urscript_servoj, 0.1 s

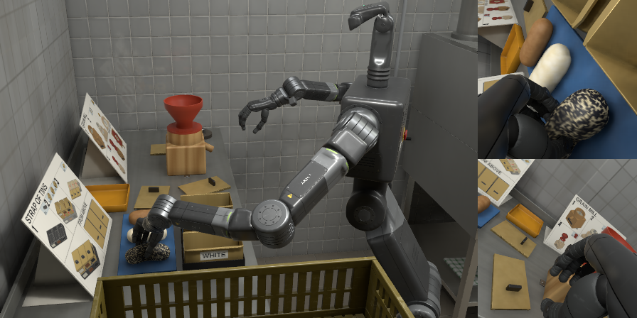R joints 46 63 -46 129 47 -53 35, 453 -176 240, 31 17 -93, 82 45 36, 30, tips 15 25 124, 21 70 125, 4 69 125, -12 70 121, -27 72 109. L joints 36 52 -34 69 84 -52 -73, 555 418 44, 32 19 -93, -51 86 0, 19, tips 17 -31 123, 20 -65 124, 4 -65 124, -13 -64 122, -28 -64 109. Torso joints 380. Base. Camera -157 1485 900, 33 -85 -41, -93 -37 1
servoj([0.8025, 1.0970, -0.8108, 2.2538, 0.8131, -0.9288, 0.6164]) # right
rq_move(176) # right
set_thumb([0.015, 0.025, 0.124]) # right
set_index([0.021, 0.070, 0.125]) # right
set_middle([0.004, 0.069, 0.125]) # right
set_ring([-0.012, 0.070, 0.121]) # right
set_little([-0.027, 0.072, 0.109]) # right
servoj([0.6297, 0.8998, -0.5942, 1.2050, 1.4687, -0.9021, -1.2814]) # left
rq_move(204) # left
set_thumb([0.017, -0.031, 0.123]) # left
set_index([0.020, -0.065, 0.124]) # left
set_middle([0.004, -0.065, 0.124]) # left
set_ring([-0.013, -0.064, 0.122]) # left
set_little([-0.028, -0.064, 0.109]) # left
set_torso([0.380])
set_base([0.000, 0.000, 0.0000])

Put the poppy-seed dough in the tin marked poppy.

servoj([0.8021, 1.0979, -0.8105, 2.2544, 0.8131, -0.9283, 0.6167]) # right
set_ring([-0.012, 0.069, 0.121]) # right
set_little([-0.028, 0.071, 0.109]) # right
servoj([0.6509, 0.9389, -0.5821, 1.2702, 1.4619, -0.9358, -1.2145]) # left
rq_move(237) # left
set_thumb([0.017, -0.039, 0.121]) # left
set_index([0.020, -0.056, 0.122]) # left
set_middle([0.005, -0.059, 0.124]) # left
set_ring([-0.013, -0.059, 0.121]) # left
set_little([-0.028, -0.060, 0.109]) # left
set_base([0.000, 0.000, -0.0002])
